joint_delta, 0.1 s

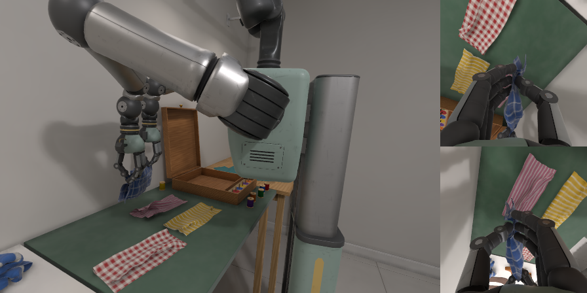R joints 121 28 -120 106 -68 22 -26, 517 -146 211, 0 1 -100, -98 -20 0, 0, tips 0 -10 145, 23 5 147, 0 8 145, -23 6 146. L joints 116 14 -112 105 -69 21 11, 480 32 201, 0 0 -100, 98 19 0, 0, tips 0 10 144, 23 -5 146, 0 -8 145, -23 -3 146. Torso joints 735. Base. Camera 41 648 437, 21 -96 -16, -97 -22 5

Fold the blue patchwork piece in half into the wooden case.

R507518489503500501462500t500503499i500500499m500493497r500500500 L502481503498510505539500t500497499i500501499m500507497r500501499 B500500500
